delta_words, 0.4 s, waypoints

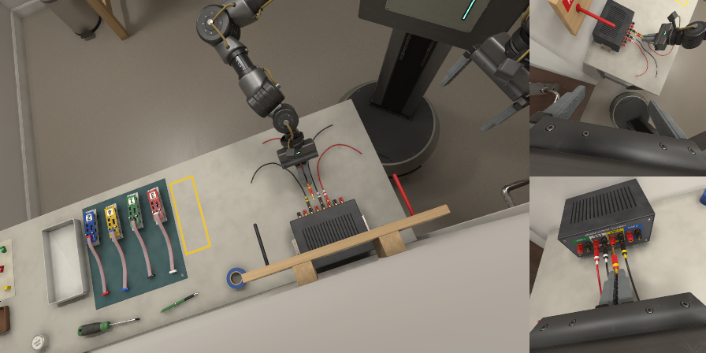R -38 955 248, 24 66 -72, -95 0 -31, 4. L 298 637 314, -35 91 -20, -49 0 87, 110. Camera 1020, -17 95 27, 98 17 0

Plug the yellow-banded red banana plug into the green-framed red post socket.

R right 46 up 10 away 13 tipaway 0 close 4 L away 1
